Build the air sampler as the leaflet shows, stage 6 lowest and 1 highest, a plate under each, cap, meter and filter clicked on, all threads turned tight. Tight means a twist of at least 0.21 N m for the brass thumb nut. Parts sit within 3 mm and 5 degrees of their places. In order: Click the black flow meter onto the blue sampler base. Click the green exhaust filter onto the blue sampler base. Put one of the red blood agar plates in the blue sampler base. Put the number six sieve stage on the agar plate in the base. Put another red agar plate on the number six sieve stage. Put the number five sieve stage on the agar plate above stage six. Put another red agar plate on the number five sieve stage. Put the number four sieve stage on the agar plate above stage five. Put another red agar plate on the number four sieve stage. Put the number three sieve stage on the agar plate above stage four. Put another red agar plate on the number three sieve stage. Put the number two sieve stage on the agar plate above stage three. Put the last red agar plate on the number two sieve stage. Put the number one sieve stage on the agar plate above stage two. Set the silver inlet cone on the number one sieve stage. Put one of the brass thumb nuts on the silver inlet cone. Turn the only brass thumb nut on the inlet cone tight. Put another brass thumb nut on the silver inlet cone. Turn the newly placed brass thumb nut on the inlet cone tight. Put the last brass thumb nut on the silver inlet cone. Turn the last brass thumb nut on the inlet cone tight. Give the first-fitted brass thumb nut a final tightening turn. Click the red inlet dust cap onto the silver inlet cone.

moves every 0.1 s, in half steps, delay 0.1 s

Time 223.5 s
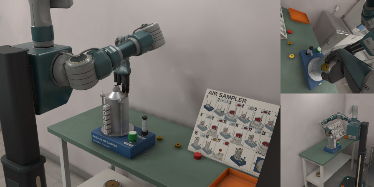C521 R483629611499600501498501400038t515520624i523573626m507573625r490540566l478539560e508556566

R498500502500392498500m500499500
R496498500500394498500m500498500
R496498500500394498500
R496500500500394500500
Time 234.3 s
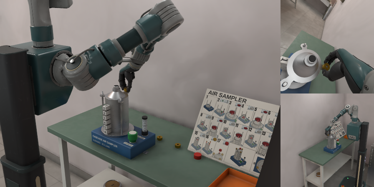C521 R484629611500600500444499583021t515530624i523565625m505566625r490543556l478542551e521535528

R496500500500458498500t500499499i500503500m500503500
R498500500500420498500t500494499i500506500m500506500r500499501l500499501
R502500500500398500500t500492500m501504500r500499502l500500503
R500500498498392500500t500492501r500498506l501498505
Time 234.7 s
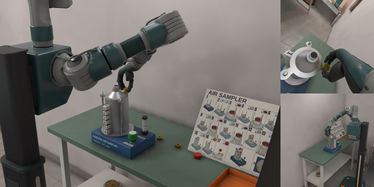C521 R483629611501600500423500564029t515526623i523569625m505570625r490543556l478542551e527546528

R494500498498390500500t500497501r500499504l500499503
R494498500500390500500r500497504l501498505
R496498500500390500500r500498503e462520589
R498500498500390500500r500499503l501499503
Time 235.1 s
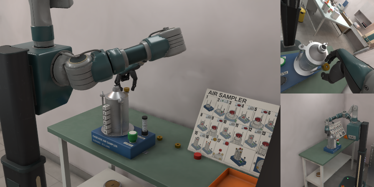C521 R484629611500600500400500491038t515520624i523573625m506573625r490540561l478540556e526559541

R496500498498392498500l500500502
R496500500498392498500r500501502
R496498500500390498500
R498500498500390498500e452490554
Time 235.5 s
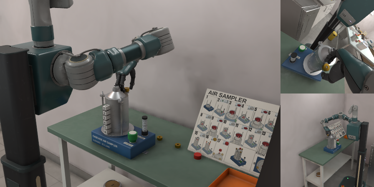C521 R484629611499600500436499423037t515520624i523573625m506572625r490539564l478539559e517561558

R498502498500390496500m500503501r500500501e451468542
R498498500502390496500i500501501e454460533
R496498500500390496500
R496500500500392498500
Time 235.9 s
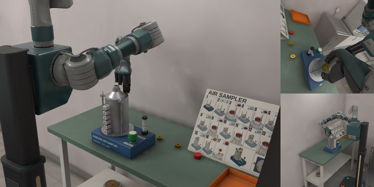C521 R484629611499600500510500401038t515520624i523573625m506573625r490540566l478539560e508556566

R496500500500392498500
R498498500500392498500e501468486
R496498498500392498500
R496498500500392500500
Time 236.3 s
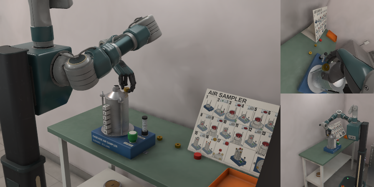C521 R484629611500600500578500437038t515520624i523574626m506574625r490540566l478539560e506550565

R496500500500392500500
R496500498500390498500
R496498498500390498500
R496498498500396500500t500502501i500496500m500498500
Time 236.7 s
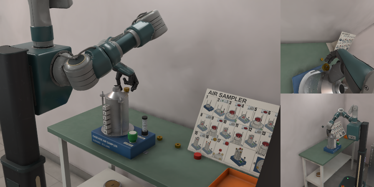C521 R484629611500600500599500512038t515520624i523574626m506574625r490540566l478539560e512546557

R496498500500432500500t500507501i500494500m500492500
Rt500510500i500494500m500489500
R496498502t500506500i500493500m500495500
R496498502502500500500t500502499i500498499
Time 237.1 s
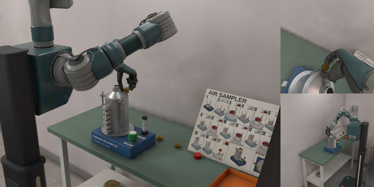C521 R484629611500600500581500558030t515524625i523569626m506569626r490540566l478539560e519545546

Rt501511497i500494498m500495498r500501499l501500499
Rt502523492i499490496m500489495r500500497l501500497
Rt503526490i498488496m500487494
Rt502524492r500500497
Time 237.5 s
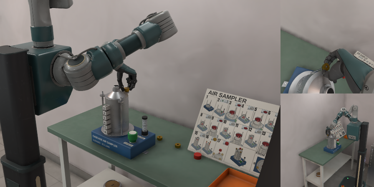C521 R483629611500600500581500559020t515529624i524564625m506565625r490540565l479539559e519545546

R498498500500506500500t502523492m499489495r500500497l501500497
R498498500500540500500r500500497
R498500500498578500500t502522493i499491498m499490496r500500497
R498500500498600500500t502522492i499490497m500490496r500500497l500500498
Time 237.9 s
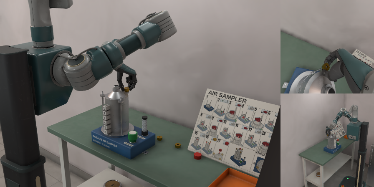C521 R483629611500600501587500549019t515530624i523564624m506564625r490540561l479539555e517545549

R500500498500606500500l500500498
R500500498500606500500t503523492m500489496r500501498e464518553
R500500498498606500500t503525491i498489497m500488496l500501498e457500545
R500500498498606500500t504526490m500488495r499501499
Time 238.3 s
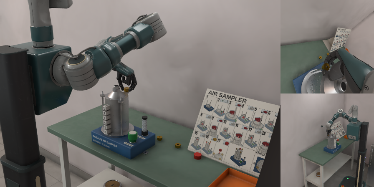C521 R484629612500600500599500487019t515530624i524563625m506565625r491540558l479539553e509549561

R498500496500606500500t503525491r499501499e482518525
R500500496500606502500t503523492i499490497m500489495l500501499
R500500496500604502500t503522493r500501499
R498500496500604500500t503521493i499491497m499491496r500501499
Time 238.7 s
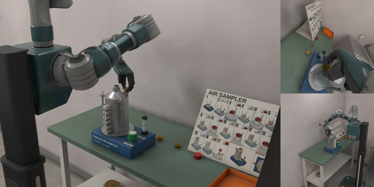C521 R484629612500600500554500416019t515530624i524563625m506564625r490541557l479540551e505551567

R498500496500606500500t502519494i498492498m499491497r500502499l500501500
R498500496500606500500t502518494i498493498m499492497e527516480
R498500496502606502500
R498500496502606502500i499493498m500493497
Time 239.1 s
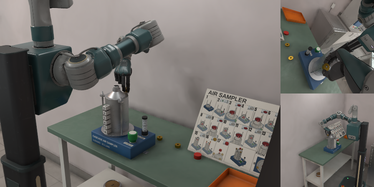C521 R484629611500600499481499402020t515529624i524563625m506564625r490543556l478542551e509556565

R498500496502606502500m500492497
R496500496500604500500
R496500496500604500500
R496500498502606500500
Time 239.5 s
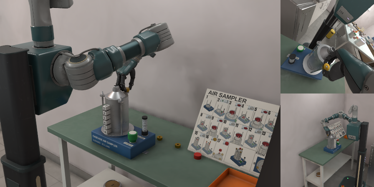C521 R484629611500600500418500443020t514529624i524563625m506565625r490543556l478542551e519557554

R496500498502606500500
R496500498502606500500t503519494i498492497
R496500498504606500500
R496500498504606500500
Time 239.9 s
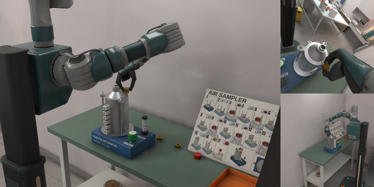C521 R484629611500600499401500515019t514530624i524563625m506565625r490543556l478542551e526553537

R496500500504602500500t504521493i499490497m500490496
R496498500502568500500t504522492m500489495
Rt503520493m500490496
Rt503516495i498493498m500492497
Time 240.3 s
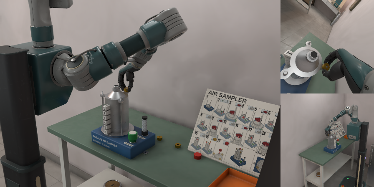C521 R484629611500600500432500573019t515530624i524563625m506565625r490543556l478542551e524540528

Rt503517495
Rt502515496m500493498
Rt501506499i500497499m500497499
R496500498500502500500t499500500i501500500m500500499
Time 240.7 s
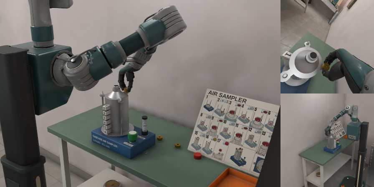C521 R484629611500600500433500574020t515529624i523564625m506565625r490543556l478542551e524540528

Rt500499500i501501500m500501500
R498500498500498498500t500499500i500502500m500502500
R498500500500498498500t500498500i500502500m500502500
R496496500
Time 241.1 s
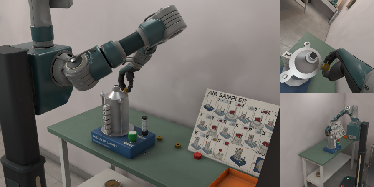C521 R484629611500600500433500575023t515528624i524565625m506567625r490543556l478542551e524539528

R496480498500496500500t500493500i500507500m500507500r500499502l500499502e509512487
R500460496500490500500t500493500i500507500r500499504l501498503e518522475
R513456491500478500500r500497505l501498506
R527462484500468500500i500503500r500499506l500500504
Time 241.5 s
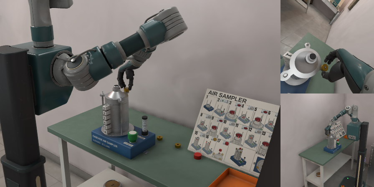C521 R484625611500600500431500572035t515522624i524571625m506573625r490542558l478541553e525541525

R539478479500462500500r500500504l500500503
R542490477500462500500r500501503l500500502
R544502477500462500500r500500502
R544508477500460500500i499500500
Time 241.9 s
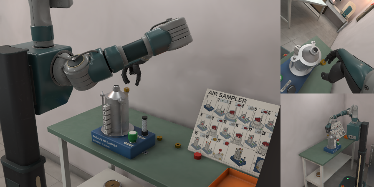C521 R492620607500600501415500552039t515520624i524574625m506574625r490541564l478540557e530549520

R544514477500460500500r500499501l500500501
R544518477498462498500r500499501
R542520477498462498500
R540520477500460498500r500500501l501499501
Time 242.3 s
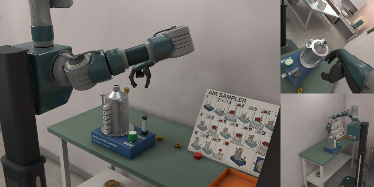C521 R500622603499600501405499530040t515520624i523574625m506574625r490540565l478540558e532555521

R540524477500460500500
R540526477500462500500
R539526479500462498500
R537528481500462498500
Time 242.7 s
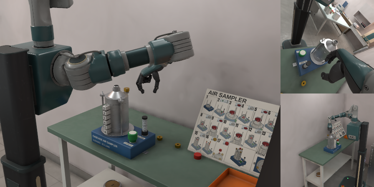C521 R511628597499600501400499498040t515520624i523574625m506574625r490540566l479539560e532559523

R537530481498462498500
R537532479500462498500
R537534479500460498500
R535534480500460500500e494512528
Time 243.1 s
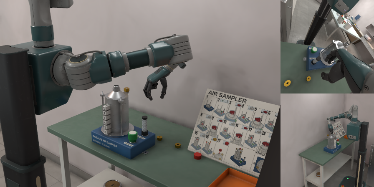C521 R518633594499600500403499474040t515520624i523574625m506574625r490540566l479539560e532563528

R533534482500462500500e494512528
R531536484500462498500
R531538482500462498500
R531538482500460498500
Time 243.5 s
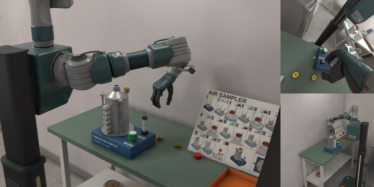C521 R527642589499600501417500445040t515520624i523574625m506574625r490540566l479539560e531566532

R529540484500460498500
R527542486498462498500
R525544486500462498500
R523544486500462498500
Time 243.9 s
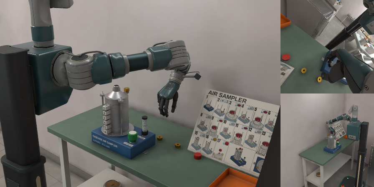C521 R534651586499600500436500424040t515520624i523574625m506574625r490540566l479539560e530570536

R523546486500462500500
R521546488500462500500
R517548489500460498500
R515548491500460498500
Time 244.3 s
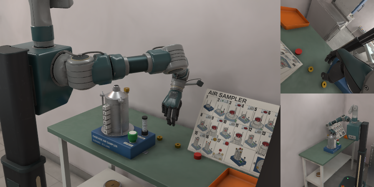C521 R539661583499600500459499409040t515520624i523574625m506574625r490540566l479539560e529575539

R513550491500462498500
R512548493500464498500
R506542494500468500500e498532500
R504532496500474500500e498526500
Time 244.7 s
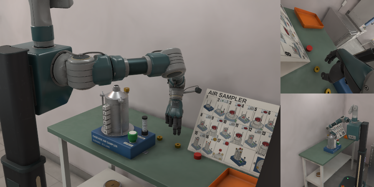C521 R543671582500600499486499401040t515520624i523574625m506574625r490540566l479539560e528579542

R502518496500486500500
hold
hold
hold
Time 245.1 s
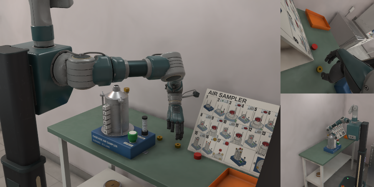C521 R544676581499600499499499400040t515520624i523574625m506574625r490540566l479539560e528582542

R500518500502500498500
R502540502
R502552502
R500548502500500498500
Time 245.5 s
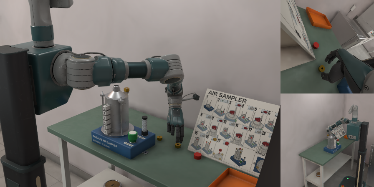C521 R544681581500600500498500400040t515520624i523574625m506574625r490540566l479539560e527585543

R498538500
R496528498t500503500i500498500m500497500
R496514498t500508500i500493500m500492500
Rt500505500i500495500m500495500
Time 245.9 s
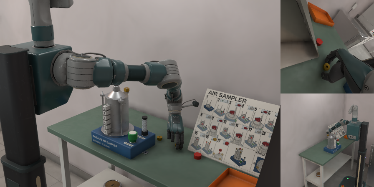C521 R545689582500600500499500400039t515520624i523574625m506574625r490540566l479539560e525591546

Rt501510498i500496500m500496499r500500499l500500499
R498498500500498500500t502523493i499489498m500490496r500500497l500500498
Rt504535486i498483495m500483493l501500497
R498498498500500500500t503533485i498483494m499481492r500500497
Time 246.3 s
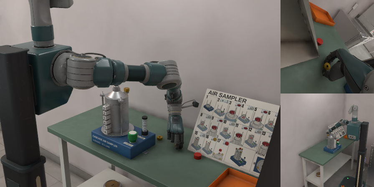C521 R545689582500600500499500400022t516531623i523567625m506568625r490540565l479539559e525591546

Rt503530487r500500497l501501497
Rt501522492i499489497m500485495r500500497
R496498500t501521492r500500497l500500498
Rt500521492i499491497m501487495r500500497l500500498
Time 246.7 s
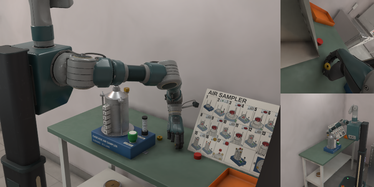C521 R545689582500600500499500400018t517532623i524564624m505567625r490540561l479540555e525591546

R496494500t500518494i499492498m500488496l500500498
R494474498500498500500t499517494i499493498r500501497l500501498
R488450499502492500500t499516495i499494499m500489496l500501498
R470430498502482500500t499515495i498495498
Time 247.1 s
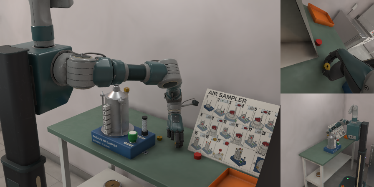C521 R544686582500600500500500400019t516532623i524564625m506567625r491540558l479540553e525590545

R448420500500474498500t500516495r499501499l500501499
R434416501498470498500t501518494i498493498
R430416501498468500500t501521492i499492498m499487495r499501499l500501499
R428418499500468500500t502525490i499490497m499485494r500502499e501442492
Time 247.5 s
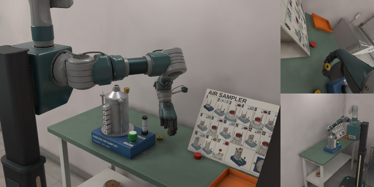C521 R533670582501600500519500402019t516531623i523565624m507567625r490541557l478541551e529578540

R428420499500468500500t502526490i499488497m499483494
R426422499500468500500m500483493
R424422499498466502500t501525491i498489497
R424424499498468500500t501523491i498491497m500485493
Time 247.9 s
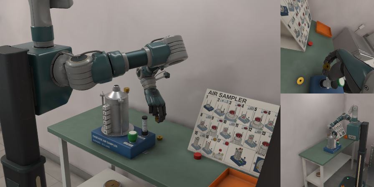C521 R519653582501600501542501409018t516532623i524563625m506567625r490543556l478542551e529566538

R424424499500468500500t500520493i498493498m499487495
R422424499500468500500t500518494i499494498m499489496
R422424499498468500500t500516495i499495498
R420426500498468500500t500515495e475450520
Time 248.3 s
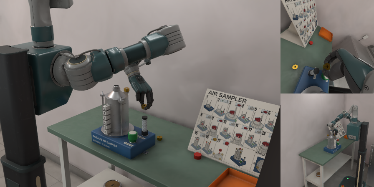C521 R503637582501600501562501422019t516531624i524564625m506567625r490543556l478542551e526556540

R420428500500468500500i499495499e463434523
R418430500500468500500t500516495e458426523
R420434500498468500500t500519494i499493498m500487495e451424521
R430448501498474502500e449432518
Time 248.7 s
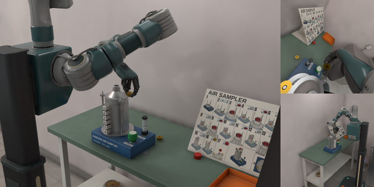C521 R487622582501600501579500439019t516531624i524564625m506567625r490543556l478542551e519543545

R446466500500480502500t500518494m500488495e461454513
R468490498500490500500i499494498
R488506499
R498512500
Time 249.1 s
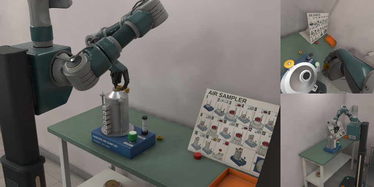C521 R477616582500600501586500449019t516531624i524563625m506566625r490543556l478542551e510533548

R498508500t499512497i499497500m500491497
R496504500i499497499
hold
Rt500512497i499497499
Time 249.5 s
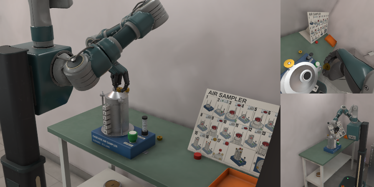C521 R477618582500600501586500448020t516531624i524564625m506567625r490543556l478542551e510534549

hold
Rt500511497i499498500m500492497
R500504500500498500500t500510497
R500508502498498502500
